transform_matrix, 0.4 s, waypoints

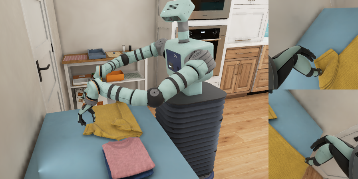R 627 -121 68, -7 0 -100, 100 1 -7, 34, tips 12 16 104, 18 63 105, 3 63 105. L 649 135 68, -23 2 -97, -97 8 24, 36, tips 12 -15 104, 18 -64 105, 3 -63 105. Base. Camera 633 992 588, -24 -89 -39, -96 27 -2
right matrix: -0.014 0.997 -0.072 0.627 1.000 0.014 -0.003 -0.121 -0.002 -0.072 -0.997 0.068; gripper: 0.034; thumb: 0.012 0.016 0.104; index: 0.018 0.063 0.105; middle: 0.003 0.063 0.105
left matrix: -0.080 -0.969 -0.235 0.649 -0.997 0.077 0.019 0.135 0.000 0.236 -0.972 0.068; gripper: 0.036; thumb: 0.012 -0.015 0.104; index: 0.018 -0.064 0.105; middle: 0.003 -0.063 0.105
base: 0.000 0.000 0.000

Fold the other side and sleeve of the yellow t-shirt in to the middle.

right matrix: -0.020 0.997 -0.072 0.626 1.000 0.019 -0.004 -0.121 -0.003 -0.072 -0.997 0.026; thumb: 0.013 0.016 0.104
left matrix: -0.103 -0.992 -0.074 0.683 -0.995 0.103 0.010 0.137 -0.002 0.075 -0.997 0.032; thumb: 0.013 -0.015 0.104; index: 0.018 -0.064 0.106; middle: 0.004 -0.063 0.105
